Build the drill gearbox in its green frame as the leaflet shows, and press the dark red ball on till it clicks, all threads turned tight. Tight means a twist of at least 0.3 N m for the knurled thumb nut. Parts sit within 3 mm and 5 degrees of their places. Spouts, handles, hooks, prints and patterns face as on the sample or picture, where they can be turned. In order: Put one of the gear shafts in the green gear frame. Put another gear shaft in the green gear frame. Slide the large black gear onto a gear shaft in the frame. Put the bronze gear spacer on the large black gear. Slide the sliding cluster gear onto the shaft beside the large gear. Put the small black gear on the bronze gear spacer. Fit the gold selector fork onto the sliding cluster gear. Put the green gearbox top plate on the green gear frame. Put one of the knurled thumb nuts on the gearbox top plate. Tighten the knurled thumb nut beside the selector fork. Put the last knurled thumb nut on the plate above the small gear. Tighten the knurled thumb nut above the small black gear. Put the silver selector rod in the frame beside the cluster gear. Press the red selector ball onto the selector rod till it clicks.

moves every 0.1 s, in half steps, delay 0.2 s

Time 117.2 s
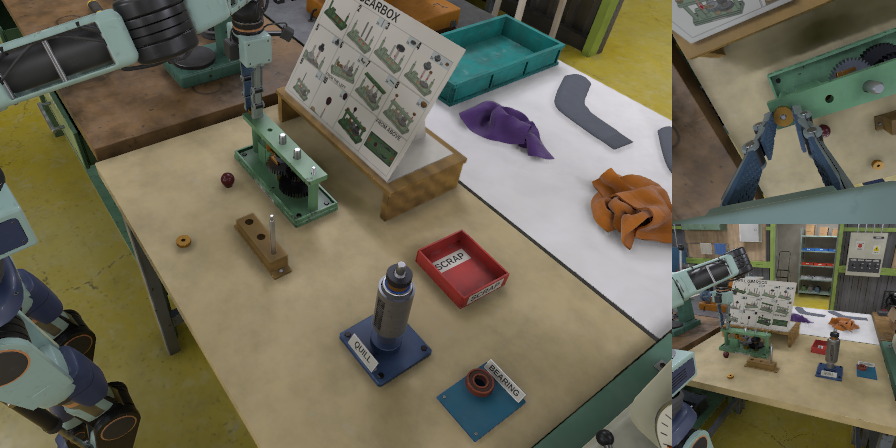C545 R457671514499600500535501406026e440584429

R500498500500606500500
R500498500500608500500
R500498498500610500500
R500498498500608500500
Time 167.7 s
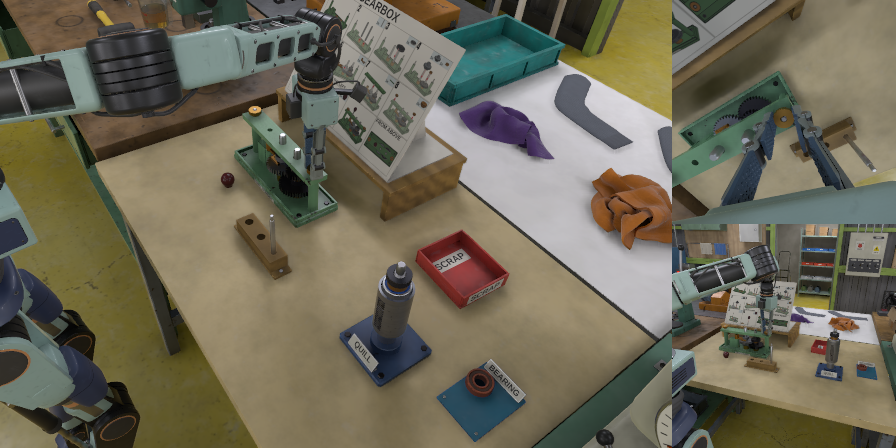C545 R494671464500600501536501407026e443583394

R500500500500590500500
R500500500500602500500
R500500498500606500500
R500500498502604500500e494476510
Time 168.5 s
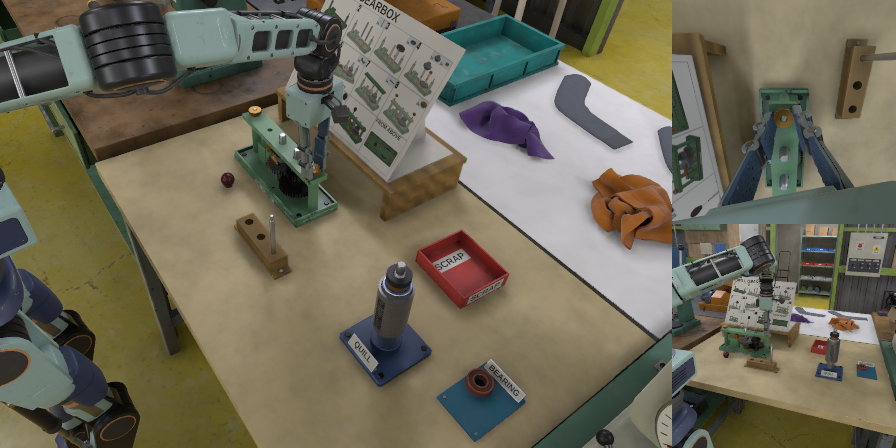C545 R494671465500600501422501437026e441576398

R500500498500604500500
R498500498500604500500e490474516
R498500498500606500500
R498500498500606500500e496492504
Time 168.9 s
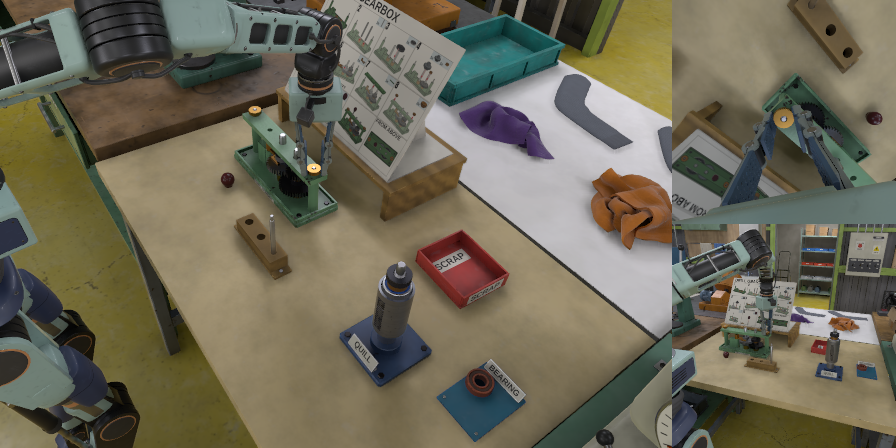C545 R494671465500600500400500510026e440572401

R498500498502604500500
R498500498502604500500e500500496
R498500498500606502500
R498500498500604502500e502504496
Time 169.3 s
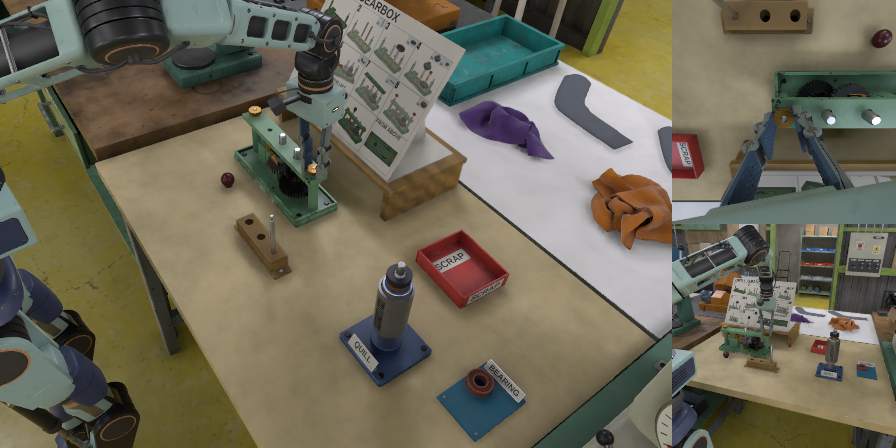C545 R494671464501600501437500578026e439570402

R498500498502604502500
R498500498502604502500e500502496
R498500500502600502500
R498500500502592500500e502506492
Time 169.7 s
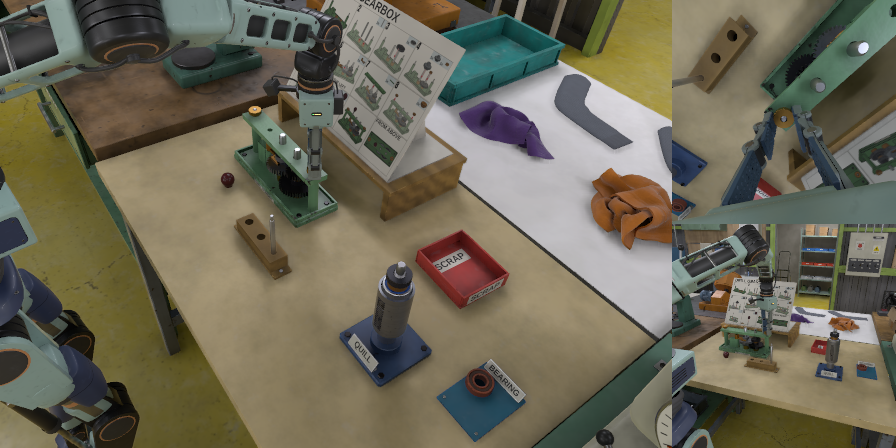C545 R494671464501600500510500600026e439570403

R498500500502580500500
R498500500502566500500
R498500500502552500500e500500494
R498500500502540500500e504508488
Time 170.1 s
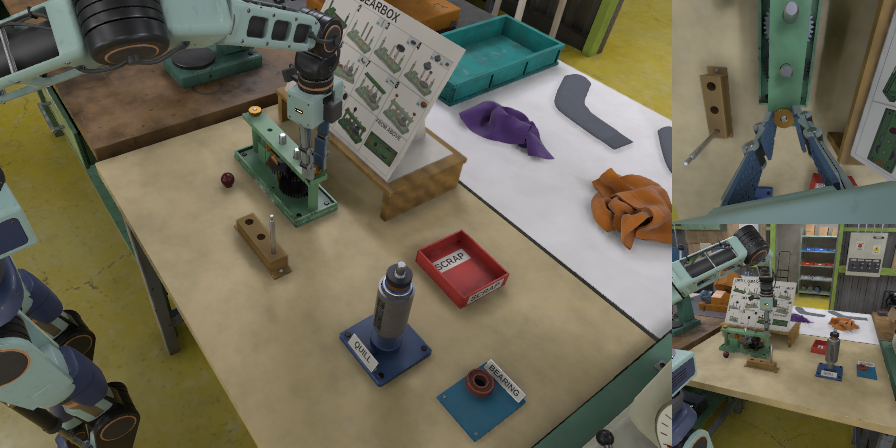C545 R494671464500600500568500574026e439570403

R498500500502528500500
R498500500502516500500
hold
hold
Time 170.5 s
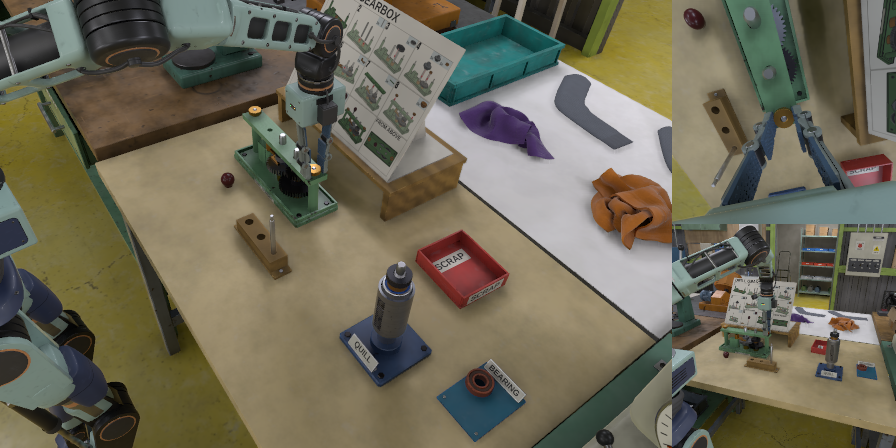C545 R494671464500600501584500555026e439571402

R498500500500518500500
R498500500500532500500
R498500500500526500500
R498500500500512502500
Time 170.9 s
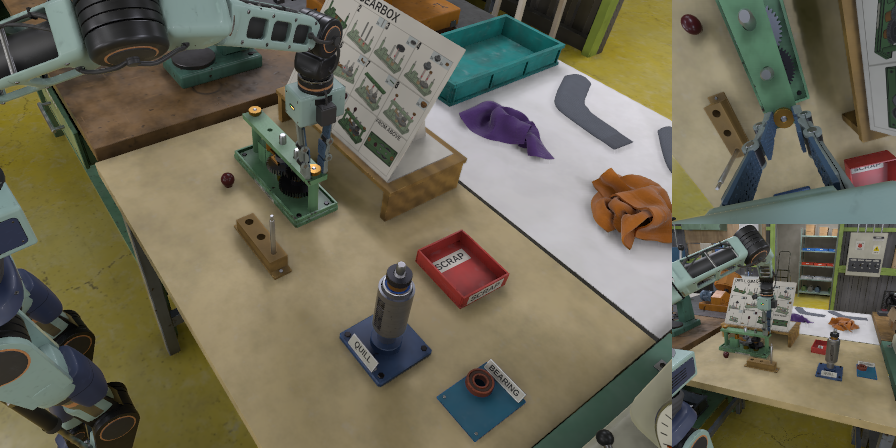C545 R494672464501600501588499548027e439570402

hold
hold
R498500500500530500500e502504498
R498500500500554500500e502504496
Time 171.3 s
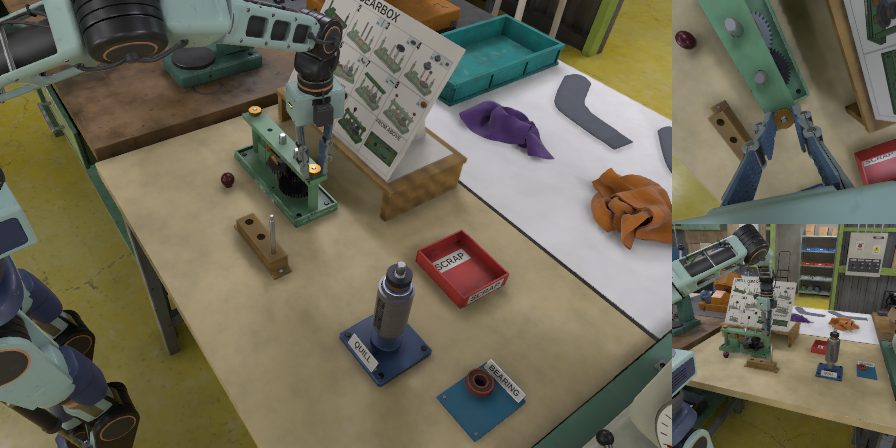C545 R494672464500600501591499541026e439570402

R500500498500542500500
R500498498500518502500
hold
hold
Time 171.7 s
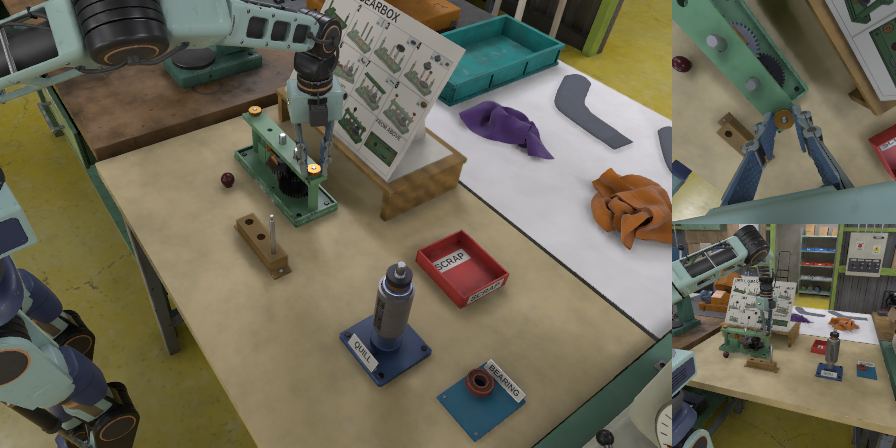C545 R494672465501600501598499519026e439571402

R498498498500506500514
hold
hold
hold
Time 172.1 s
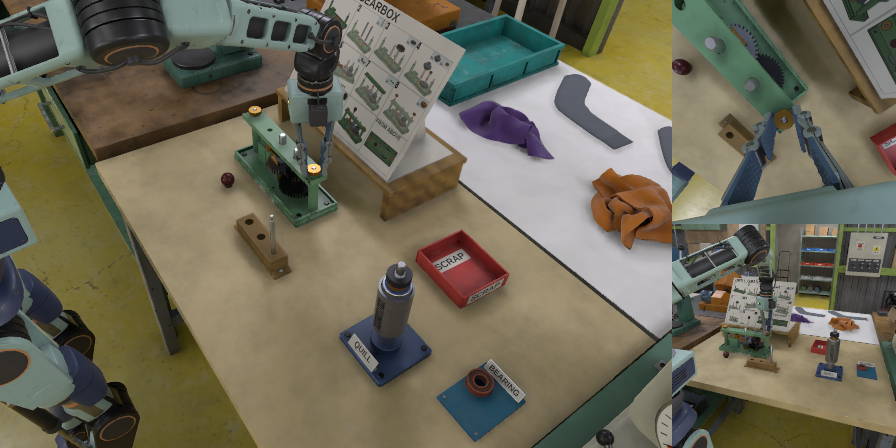C545 R494672464500600501598499517030e439571402

R502498500
R498482494500498500500
R494464486500492500500
R484460466500470500500
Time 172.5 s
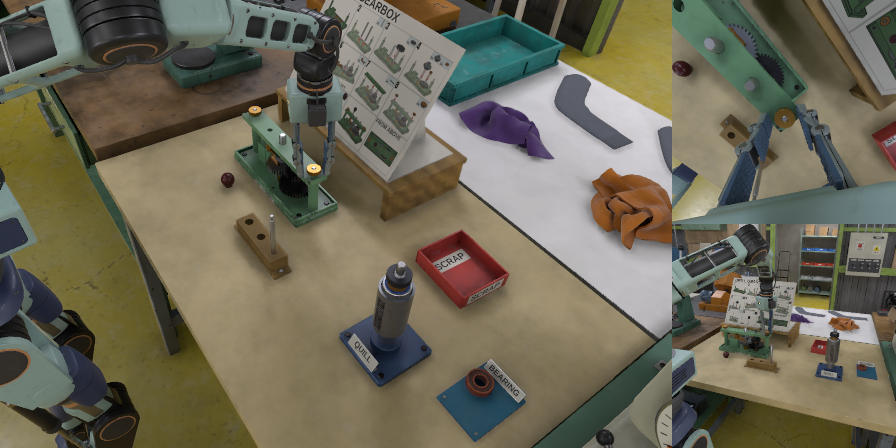C545 R494671464500600501599500516040e439570401

R474468448500446500500
R470478436498430500500
R470484436498426502500
R470486436498422502500
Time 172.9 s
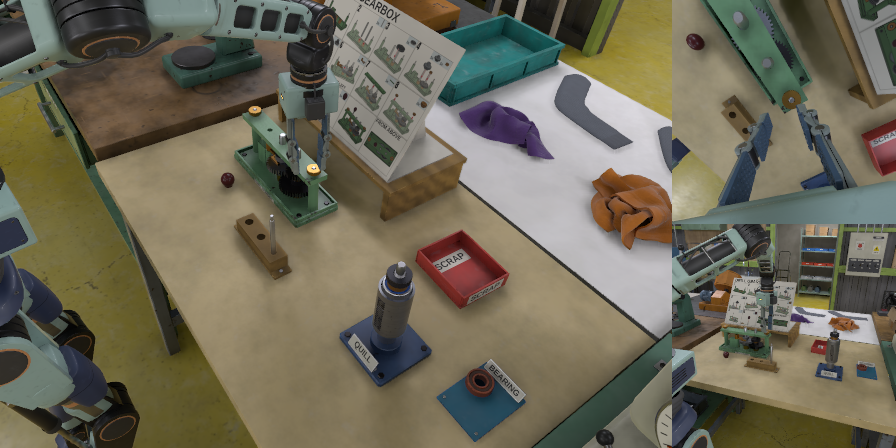C545 R490663456501600501590499543040e434564390

R470486436500424502500
R470486436500422502500
R470486436500422502500e472502432
R470488438498430500500e470502436
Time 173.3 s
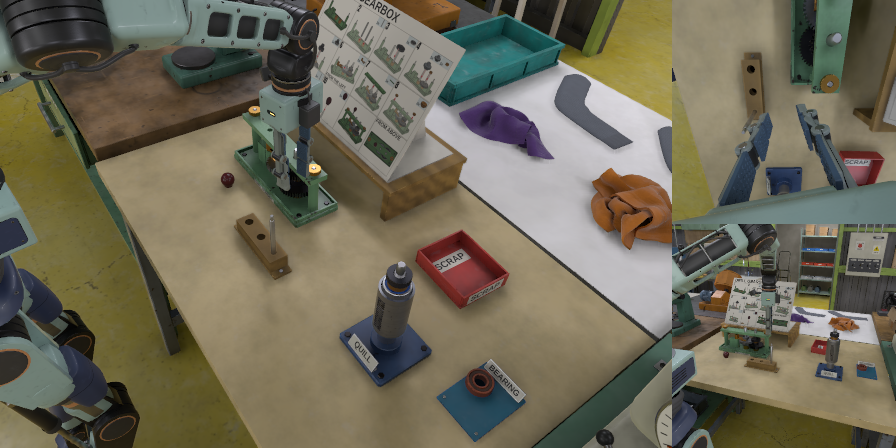C545 R483660442500600501552499585040e429561376

R470492442498440500500
R478506456498462502500
R488518476500484502500
R496516490500494502500
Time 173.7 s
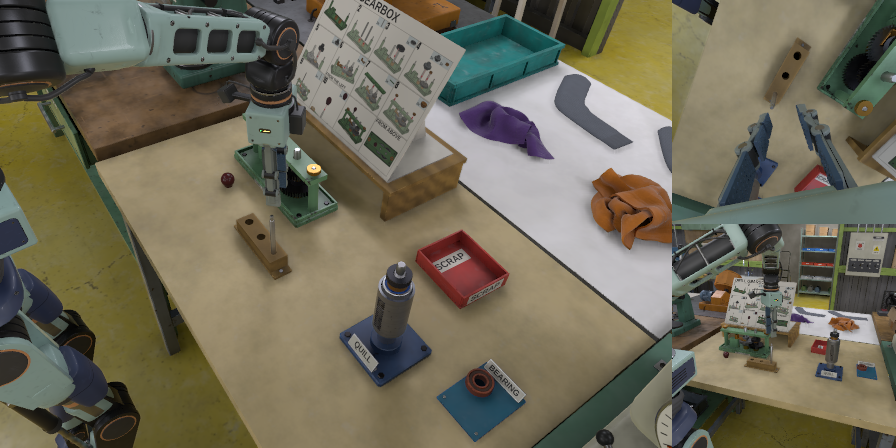C545 R477658429501600500506500600040e422561363

hold
R500500500
hold
R500502500500500500494
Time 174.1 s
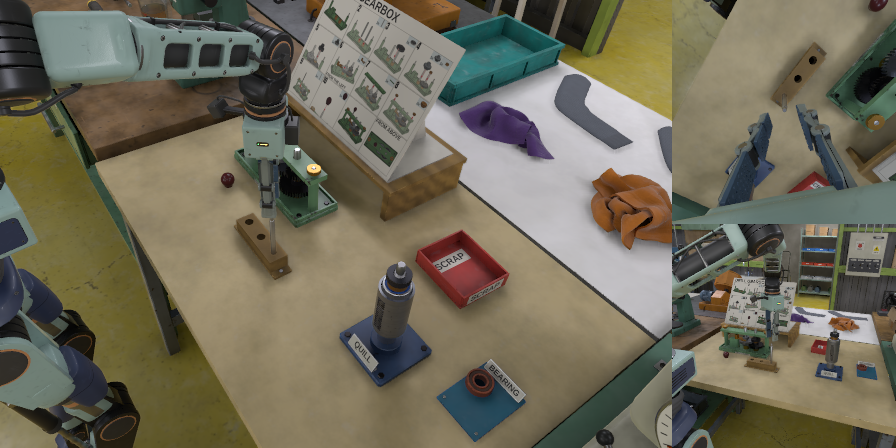C545 R476661427500600500502500600040e422562362

R500512500
R500526502500502500500
R500542502
R500550500
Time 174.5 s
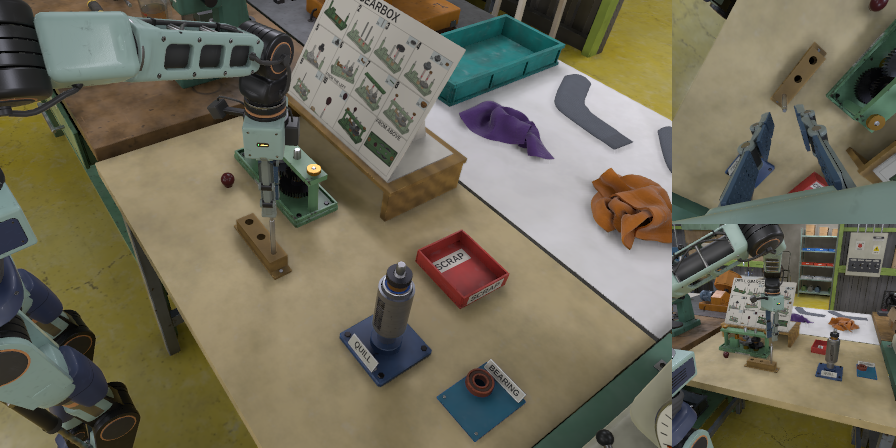C545 R476662427500600500502500600034e423564363

R500550500
R500544500
R498534500
R500522500
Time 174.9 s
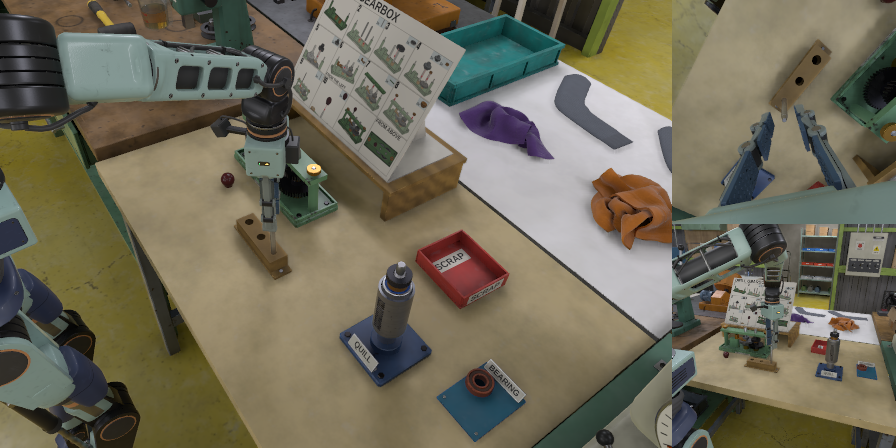C545 R476673427500600500502500600034e426568363

R500512500
R500504500
hold
hold
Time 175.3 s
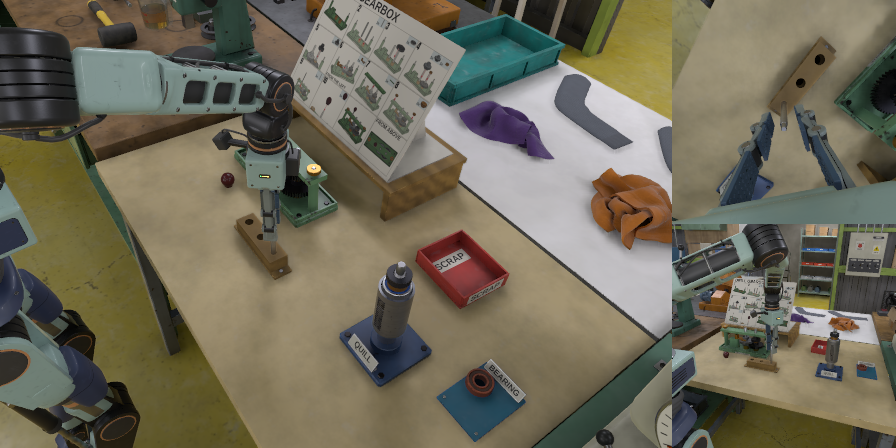C545 R476677427500600500503500600034e427570363

R500500500500500500466
hold
hold
hold
hold
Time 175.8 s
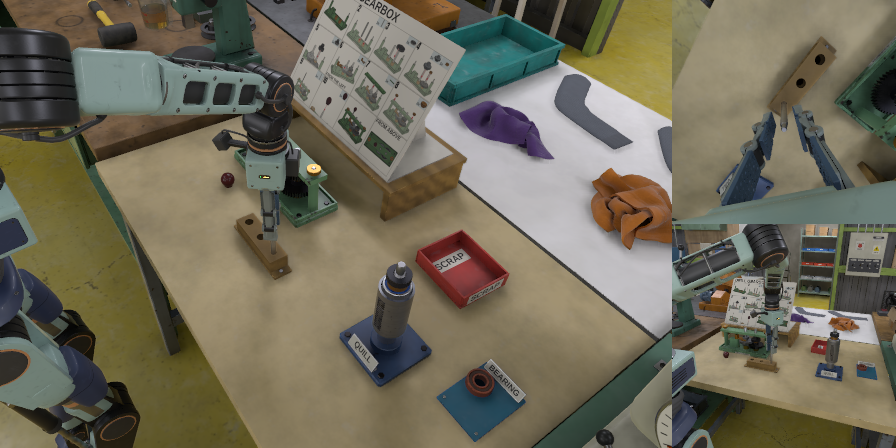C545 R476677427500600500503500600018e427570363

hold
hold
hold
R500492500
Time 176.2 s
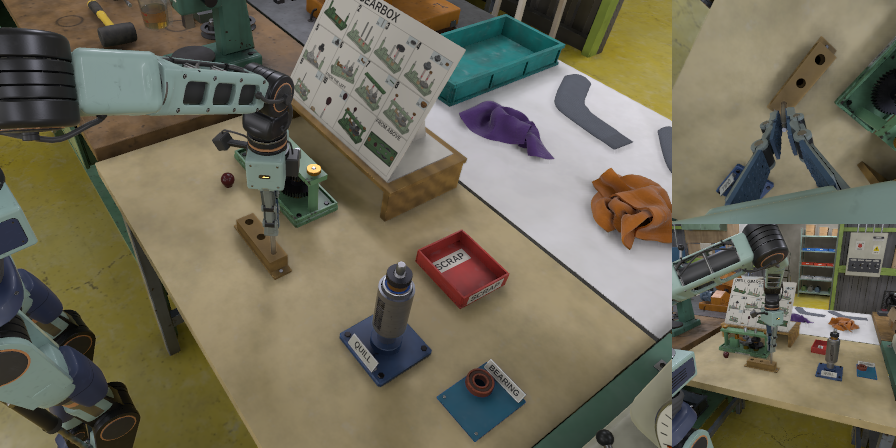C545 R476677427500600500503500600008e427570363

R500476500
R500460500
R500446500
R498436512
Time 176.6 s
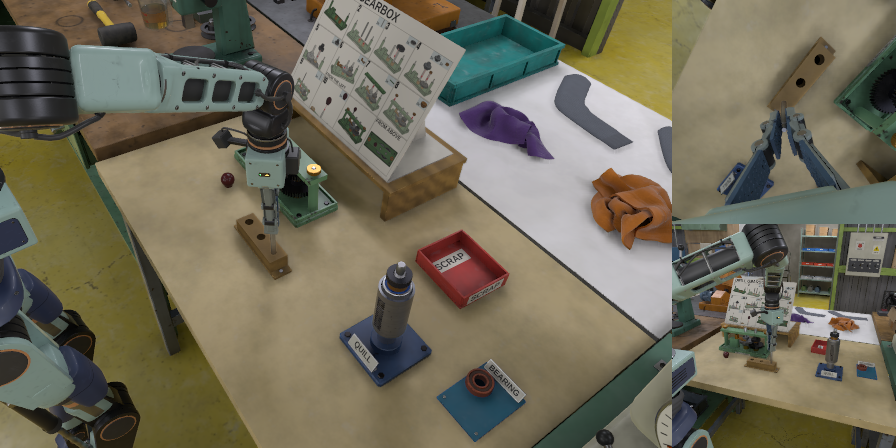C545 R476674427500600500503500600008e426567363

R496428534498498500500
R494430558498496500500
R494438578500496500500
R492446588500496500500e520490550
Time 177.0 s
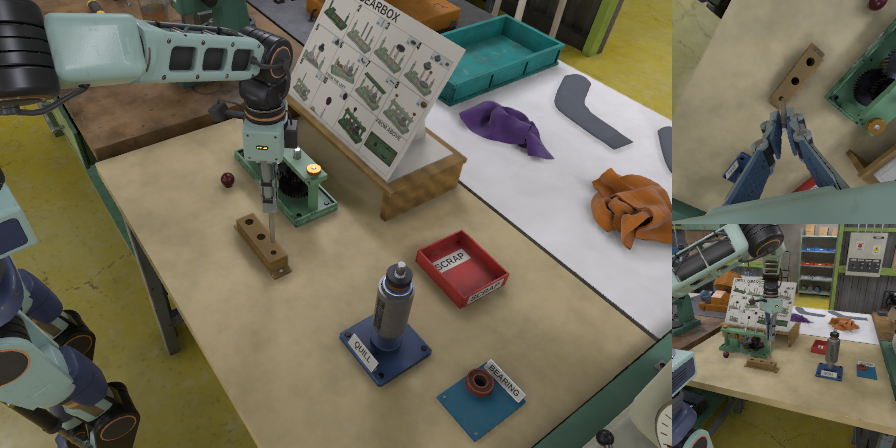C545 R475660431500600500502500600008e424560367

R492450588500496500500e520492554
R490454590500494500500
R490458592502494500500
R490464596502494500500
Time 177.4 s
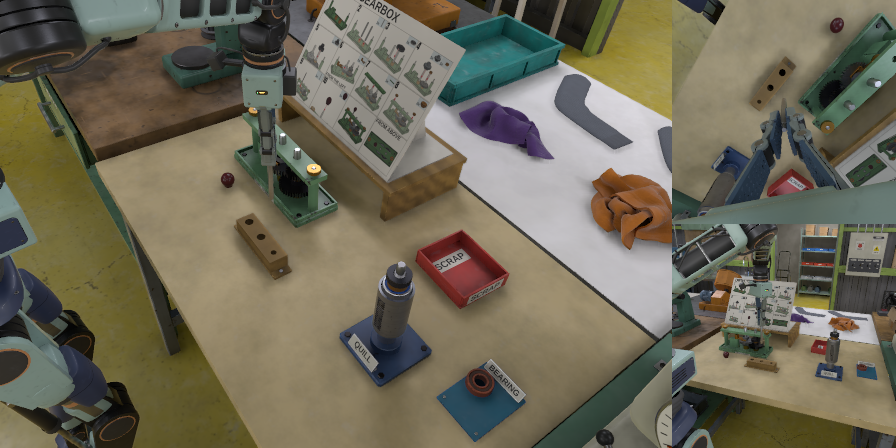C545 R473648450500600499498501600008e428558379

R490470598500496500500
R490476600500496500500
R490484600502494500500
R490492596502494500500
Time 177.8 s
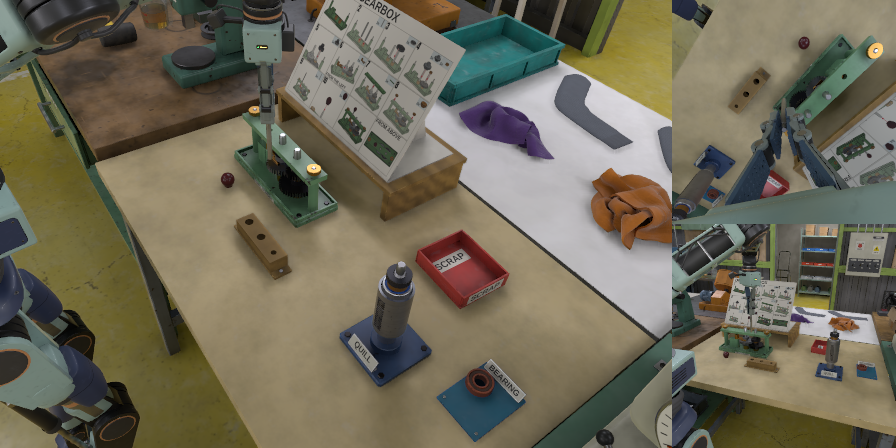C545 R471640471500600499494500600008e432558396

R490500596500496500500
R490512586500496498500
R492526568
R496532544502498498500
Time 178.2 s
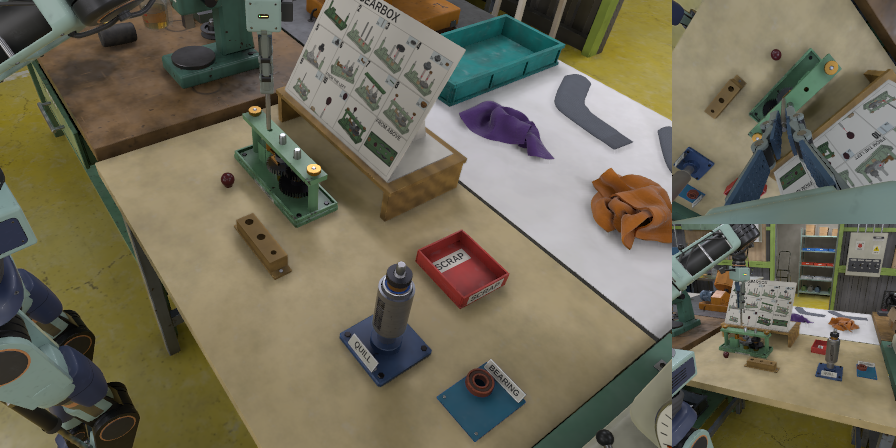C545 R469639492499600499491501600008e434562413

R500534522
R500524508
R498510502
hold
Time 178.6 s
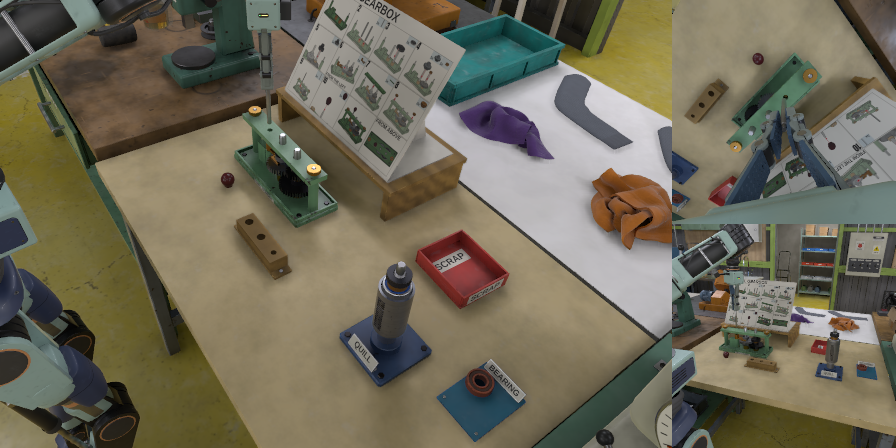C545 R468646500500600500489500599008e436566419

hold
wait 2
R500500500
R502504500
R502510500
